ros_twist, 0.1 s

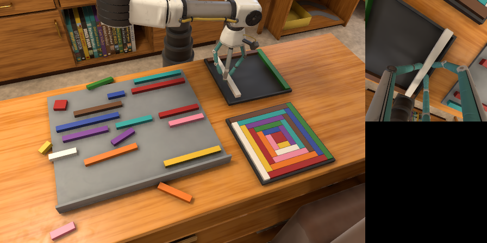R 426 32 44, 0 0 -100, -3 -100 0, 28, tips 0 -16 201, 19 12 199, -20 11 200. Base. Camera 1135 -414 776, -58 24 -78, 33 94 4

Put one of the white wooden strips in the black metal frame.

twist: {linear: {x: -0.010, y: -0.001, z: -0.029}, angular: {x: -0.01, y: 0.11, z: 0.02}}
gripper: {position: 0.014}
thumb: {thumb_x: 0.000, thumb_y: 0.000, thumb_z: 0.000}
index: {index_x: 0.000, index_y: 0.000, index_z: 0.000}
middle: {middle_x: 0.000, middle_y: 0.000, middle_z: 0.000}
cmd_vel: {linear: {x: 0.000, y: 0.000}, angular: {z: 0.00}}
